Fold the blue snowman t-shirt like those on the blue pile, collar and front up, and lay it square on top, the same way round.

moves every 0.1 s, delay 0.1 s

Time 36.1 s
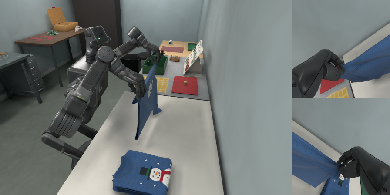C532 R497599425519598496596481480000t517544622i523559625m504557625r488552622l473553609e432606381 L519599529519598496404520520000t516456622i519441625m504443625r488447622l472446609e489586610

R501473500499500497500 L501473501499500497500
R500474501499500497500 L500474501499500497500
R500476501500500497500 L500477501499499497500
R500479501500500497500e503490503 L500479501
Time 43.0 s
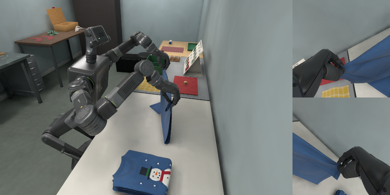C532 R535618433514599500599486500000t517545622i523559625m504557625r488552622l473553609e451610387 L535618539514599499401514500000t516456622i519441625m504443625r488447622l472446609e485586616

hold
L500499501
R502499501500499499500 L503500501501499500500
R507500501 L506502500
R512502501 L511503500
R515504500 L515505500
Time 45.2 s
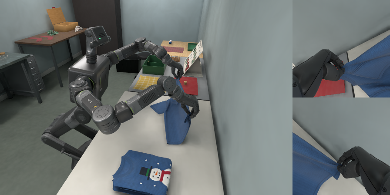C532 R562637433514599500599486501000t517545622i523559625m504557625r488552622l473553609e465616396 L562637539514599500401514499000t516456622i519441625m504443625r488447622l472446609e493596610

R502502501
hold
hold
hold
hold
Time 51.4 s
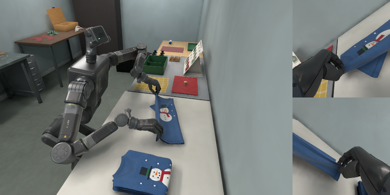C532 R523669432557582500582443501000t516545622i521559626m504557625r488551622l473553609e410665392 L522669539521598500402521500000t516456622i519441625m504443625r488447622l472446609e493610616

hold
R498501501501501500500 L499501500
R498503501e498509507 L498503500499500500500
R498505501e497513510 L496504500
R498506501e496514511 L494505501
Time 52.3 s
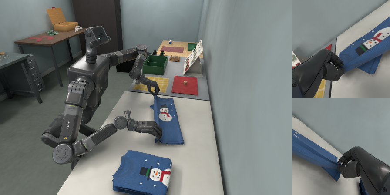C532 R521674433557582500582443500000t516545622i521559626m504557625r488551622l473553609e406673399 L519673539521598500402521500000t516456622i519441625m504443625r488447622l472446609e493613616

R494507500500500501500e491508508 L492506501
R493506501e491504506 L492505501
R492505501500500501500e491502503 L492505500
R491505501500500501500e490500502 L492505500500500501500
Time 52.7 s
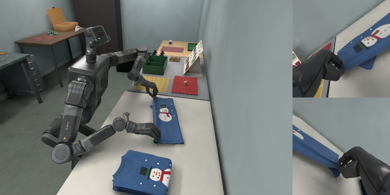C532 R518677433556583500583444500000t516545622i521559626m504557625r488551622l473553609e403676402 L516675539521598500402521500000t516456622i519441625m504443625r488447622l472446609e494614615

R490505501500500502500e491499501 L492506501
R490504501 L492505501500500502500
R490503500500500502500 L492505501500500502500
R491503500500500502500 L492505500500500502500
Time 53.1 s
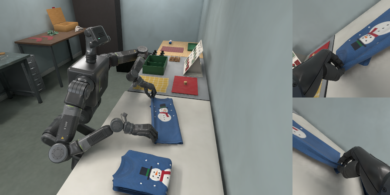C532 R514679433554584500584446500000t516545622i521559626m504557625r488551622l473553609e399675402 L513678539518598500402518500000t516456622i519441625m504443625r488447622l472446609e494616614

R491502500500500502500 L492505500
R490502501500500502500 L491504501500500502500
R489502501500500502500 L491504501
R489502501500500502500 L492504501500500502500
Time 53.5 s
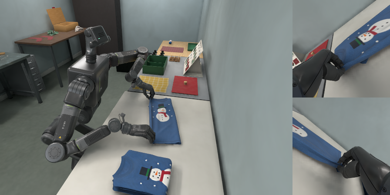C532 R511681433552585500585448500000t516545622i521559626m504557625r488551622l473553609e395673402 L510680539516599500401516500000t516456622i519441625m504443625r488447622l472446609e495617614

R491501501500500502500 L492504501
R492500500 L493502501500500501500
R494500500500500501500 L494502500500500501500
R495500500 L496501500
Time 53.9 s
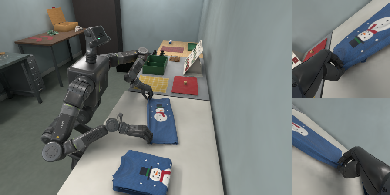C532 R507681433550586500586450500000t516545622i521559626m504557625r488551622l473553609e393672401 L507681539514599500401514500000t516456622i519441625m504443625r488447622l472446609e495618613

hold
hold
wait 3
R500500501
hold
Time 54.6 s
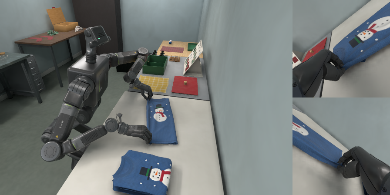C532 R507681433550586500586450500000t516545622i521559626m504557625r488551622l473553609e392672401 L507681539514599500401514500000t516456622i519441625m504443625r488447622l472446609e495619613

hold
hold
R502497500499499501500 L501498501
R504494500 L504496501
R506492500 L506493501
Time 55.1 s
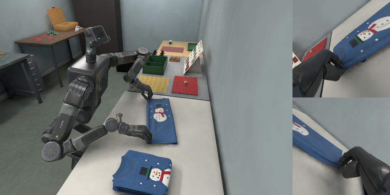C532 R508680433550587500587450501000t516545622i521559626m504557625r488551622l473553609e394671400 L508680539514599500401514500000t516456622i519441625m504443625r488447622l472446609e495618613

R508491500500500501500 L508492501500499499500
R510489500 L510489501
R512487501500500501500 L512487501500500498500
R514485501500500502500 L513485501
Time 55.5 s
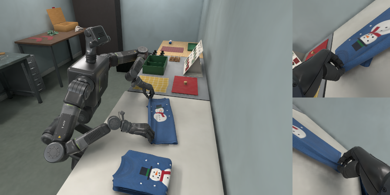C532 R512677433548587500587452501000t516545622i521559626m504557625r488551622l473553609e400670397 L511677539515599500401515499000t516456622i519441625m504443625r488447622l472446609e494615615

R515483500 L515484501500500498500
R516481500500500502500 L516483500
R516482501500500502500 L516482500500500498500
R516482501500500502500e529496496 L515482501
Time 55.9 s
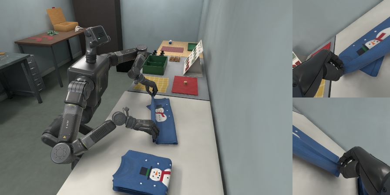C532 R518670433546589500589454501000t516545622i521559626m504557625r488551622l473553609e412667394 L518670539518598500402518499000t516456622i519441625m504443625r488447622l472446609e493611616

R515482501500500502500e528497498 L515483501500500499500
R515481501500500502500 L515482501500500499500
R516481500 L515482500500500499500
R516481500500500502500 L515482501500500498500
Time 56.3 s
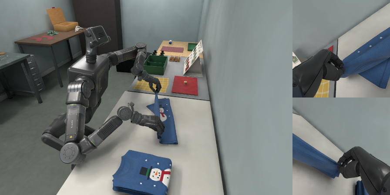C532 R525663433543590500590457501000t516545622i521559626m504557625r488551622l473553609e423665393 L525663539519598500402519500000t516456622i519441625m504443625r488447622l472446609e492608617

R516482501500500502500 L515482501
R515482501500500502500 L515482501
R515482501500500502500 L515482501500500499500
R515481500500500502500 L515482501e498490499
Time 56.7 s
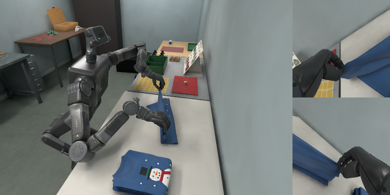C532 R532656433540592500592460500000t516545622i521559626m504557625r488551622l473553609e434663393 L532656539520598500402520500000t516456622i519441625m504443625r488447622l472446609e491605618

R516481500500500502500 L515482500500500498500e498488500
R515481501500500502500t503526486 L515482500e499491498
R515481501500500502500 L514482501
R516481501500500502500 L515481501499500499500
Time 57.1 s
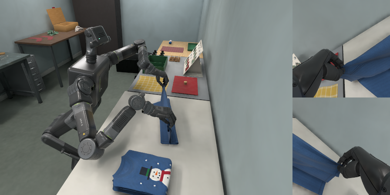C532 R537650433537593500593463501000t516545622i521559626m504557625r488551622l473553609e444659395 L537650539522598500402522500000t516455622i519441625m504443625r488447622l472446609e490601617

R516482500500500502500l500499500 L515482501499500498500
R516482500500500502500 L515482501
R516483501 L515484500500500498500
R516483501500500501500e518482502 L517484500
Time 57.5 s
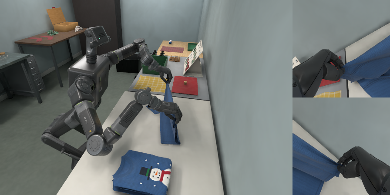C532 R544644433534594500594466500000t516545622i521559626m504557625r488551622l472553609e454655398 L544644539523597500403523500000t516455622i519441625m504443625r488447622l472446609e490599617

R517484500e516482501 L517484500
R518483499e517485504 L518483501500499499500
R518485501 L518485501500500498500
R519486501e516487506 L519487501
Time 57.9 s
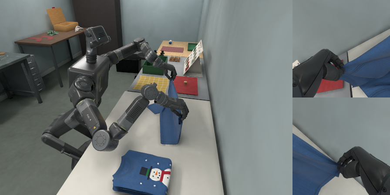C532 R553637433533594500594467501000t516545622i521559626m504557625r488551622l472552609e460649399 L552637539525597500403525500000t516455622i519441625m504443625r488447622l472446609e491597615

R519488501e513484503 L519489501
R520491500e513486504 L519491500
R520494500 L520494500
R519496500e511490506 L519496500
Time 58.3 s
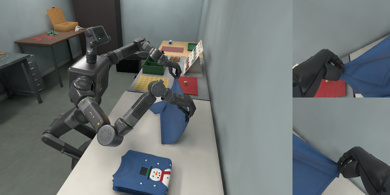C532 R561635433533594500594467501000t516545622i521559626m504557625r488551622l472552609e466644401 L561634539525597500403525500000t516455622i519441625m504443625r488447622l472446609e492597613

R517496500e508487503 L518497501
R515496501e507489503 L515497501
R512498501e508495505 L512499501
R509499501 L509499501
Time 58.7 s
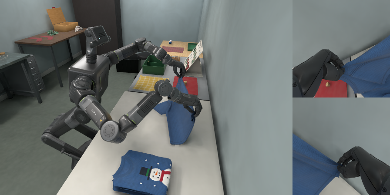C532 R567634433534594500594466501000t516545622i521559626m504557625r488551622l472552609e469640403 L567634539525597500403525500000t516455622i519441625m504443625r488447622l472446609e494597610

R507499500 L507499501
hold
R500498500 L500498500
hold
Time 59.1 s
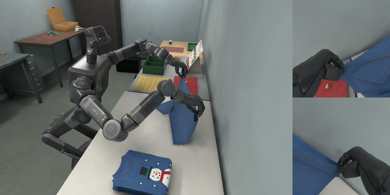C532 R569634433534594500594466501000t516545622i521559626m504557625r488551622l472552609e470639404 L569634539526597500403526500000t516455622i519441625m504443625r488447622l472446609e494597610

hold
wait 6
R495498500 L495499501500499499500
R491499499 L492500501
R487500499 L488502500500500498500
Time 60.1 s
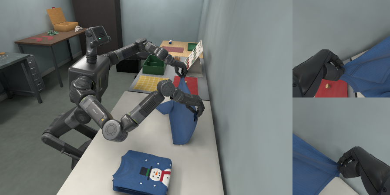C532 R567634433534594500594466501000t516545622i521559626m504557625r488551622l472552609e469640403 L567634539527596500404527499000t516455622i519441625m504443625r488447622l472446609e494597610

R484502500 L486505500500500497500
R482504500 L484509501
R481506500 L484511501500500498500
R482507500500500499500 L485512501
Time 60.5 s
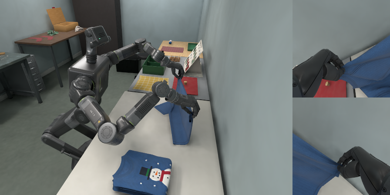C532 R560636433534594500594466500000t516545622i521559626m504557625r488551622l472552609e464641399 L561638539530595500405530499000t516455622i519441625m504443625r488447622l472446609e493599613

R483510501 L486514500500500499500
R484512501500500499500 L487515501
R484513501500500498500 L487514501
R484514500 L485512501
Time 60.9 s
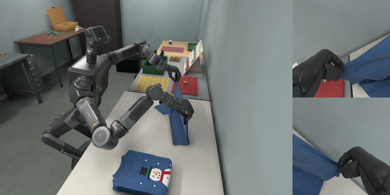C532 R555641433536593500593464500000t516545622i521559626m504557625r488551622l472552609e458645396 L557643539530595500405530499000t516455622i519441625m504443625r488447622l472446609e492601614

R484514500500500498500 L483510500
R485513500500500498500e483510494 L482509500
R485513501 L482508501500500501500
R485513501500500499500 L483509501
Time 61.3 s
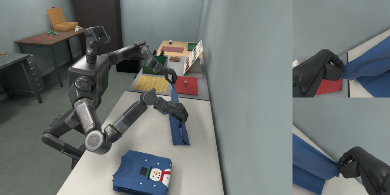C532 R548647433539592500592461500000t516545622i521559626m504557625r488551622l472552609e450648393 L549648539530595500405530499000t516455622i519441625m504443625r488447622l472446609e492603616

R484513501500500499500 L484510501500500502500
R484513500500500498500 L484511501
R485513500 L484511501500500502500e499501502
R486513501500500498500 L486511501
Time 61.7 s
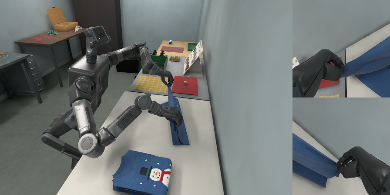C532 R543653432541591500591459500000t516545622i521559626m504557625r488551622l472552609e443650390 L543653539528596500404528499000t516455622i519441625m504443625r488447622l472446609e491604617

R487511501 L488511501500500502500
R489509501 L490510500
R493505500 L494506500
R496503500 L496502500
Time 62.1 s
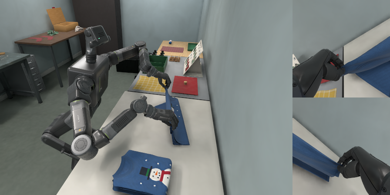C532 R539657432542591500591458500000t516545622i521559626m504557625r488551622l472552609e437650388 L540657539526597500403526499000t516455622i519441625m504443625r488447622l472446609e492605617

L498500501
R499498501499500499500
R499498501
hold
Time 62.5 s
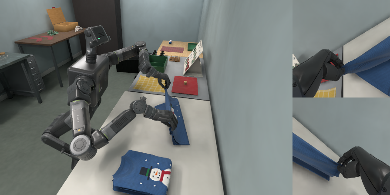C532 R539657433542591499591458500000t516545622i521559626m504557625r488551622l472552609e437650388 L540657539526597500403526499000t516455622i519441625m504443625r488447622l472446609e492606617

hold
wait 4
R498500501501499499500 L498500501
R497502501501499498500 L497502501
R495505501500500497500 L495505501
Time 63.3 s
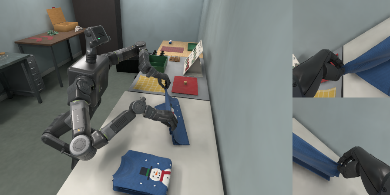C532 R538658433544590501590456501000t516545622i521559626m504557625r488551622l472552609e435650387 L539657539526597500403526500000t516455622i519441625m504443625r488447622l472446609e492606617

R493507500500500496500 L494507501
R492510500500500496500 L493509501
R491511501500500495500 L492509501
R491511501500500495500 L491510501
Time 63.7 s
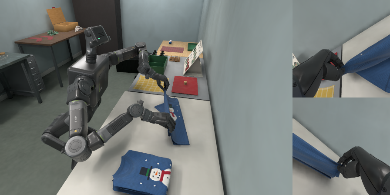C532 R536662433549587501587451501000t516545622i521559626m504557625r488551622l472552609e430651386 L537661539526597500403526499000t516455622i519441625m504443625r488447622l472446609e492608617

R491511501500500496500 L491511501
R492512501500500496500 L492511501
R493512501500500496500e487510502 L492511500
R494512501500500497500e487519507 L492511500
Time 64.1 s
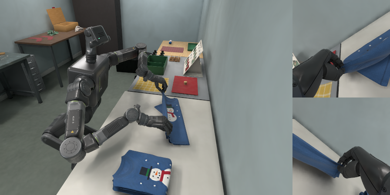C532 R533667433554584501584446501000t516545622i521559626m504557625r488551622l472552609e424653386 L534666539526597500403526499000t516455622i519441625m504443625r488447622l472446609e492610617

R494513502500500497500e487529513 L491511501
R494512502500500497500e486537521 L492510501
R493513501500500497500e485542526 L491511501
R493512500e486536526 L492511501500500499500
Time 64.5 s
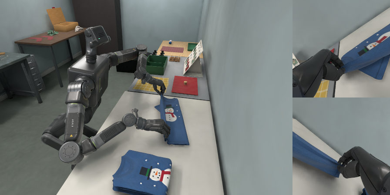C532 R531672433557582501582443500000t516545622i521559626m504557625r488551622l472552609e418667393 L530671539526596500404526499000t516455622i519441625m504443625r488447622l472446609e493613617

R493513499e487527521 L491511501
R492510500e488517515 L491510500500500498500
R499499499 L501496500500500500500
R499499499500500500500 L505492500500500501500
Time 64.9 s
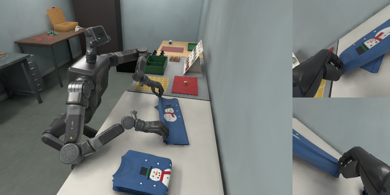C532 R531673433557582501582443501000t516545622i521559626m504557625r488551622l473552609e416671396 L530672539527596500404527499000t516455622i519441625m504443625r488447622l472446609e494615616

hold
hold
hold
hold
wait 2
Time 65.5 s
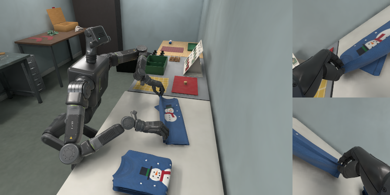C532 R530673433557582501582443501000t516545622i521559626m504557625r488551622l473552609e416670396 L530672539526596500404526499000t516455622i519441625m504443625r488447622l472446609e493614616

R499498501500500502500
R499497501500500504500
R500497501499500507500
R500497501500500508500
R500498501500500509500
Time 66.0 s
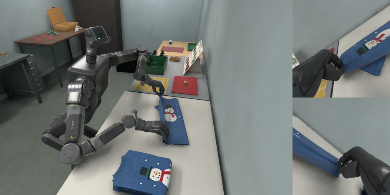C532 R530673433550587500587450501000t516545622i521559626m504557625r488551622l473552609e420667394 L530672539526596500404526499000t516455622i519441625m504443625r488447622l472446609e493614616

R499497501500500509500
R499497501500500508500
R499497501500500506500
hold
